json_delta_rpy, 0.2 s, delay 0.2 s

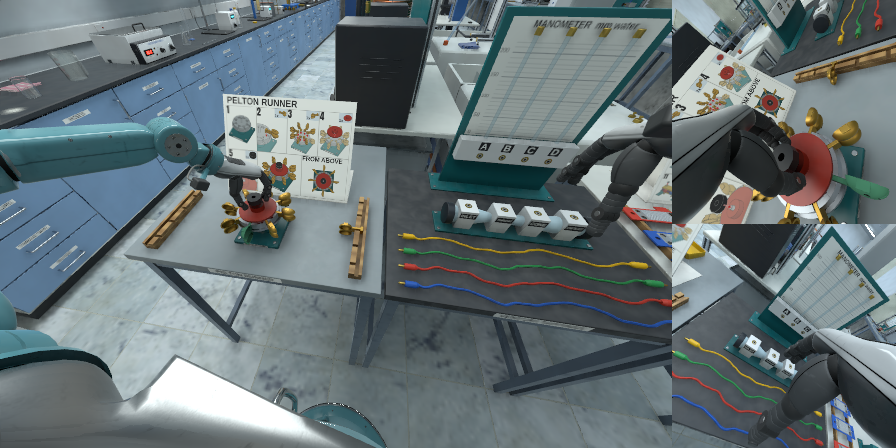R 496 -222 1148, 0 0 -100, 100 0 0, 96, tips 15 -12 123, 21 106 124, 4 106 125. L 493 378 967, -1 1 -100, -88 48 1, 41, tips 15 -19 124, 22 -75 125, 4 -74 125. Base. Camera 141 27 1366, 64 23 -74, 34 -94 0

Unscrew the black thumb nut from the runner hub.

{"left": {"position": {"x": 0.2, "y": -0.2, "z": 0.4}, "rotation": {"roll": -0.4, "pitch": -0.1, "yaw": -20.1}, "grip": 0.43}}
